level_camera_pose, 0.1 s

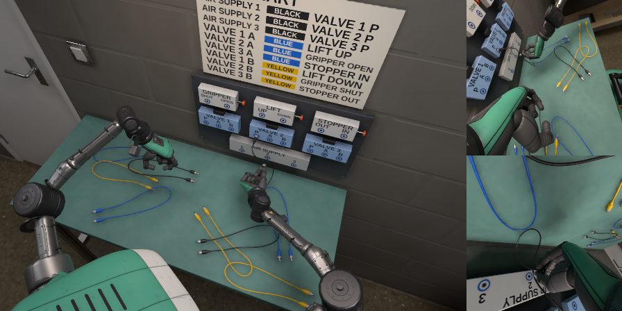R 96 978 652, 34 1 94, -55 81 20, 0, tips 16 38 125, 26 57 127, 7 44 123, -10 43 56, -22 42 51. L -250 883 596, -27 95 -15, -94 -30 -16, 12, tips 17 -28 106, 17 -67 108, 7 -43 74, -10 -41 66, -21 -39 60. Base. Camera 1104, -1 80 59, 100 1 0
R524745413534501594445581520000t500500500i500500500m500500500r500500500l500500500 L438721399473595485406470484012t500500500i500500500m500500500r500500500l500500500 B500500500

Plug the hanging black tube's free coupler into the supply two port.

R522742411t501518493i496487495m499496498 Lt500501500i500499500
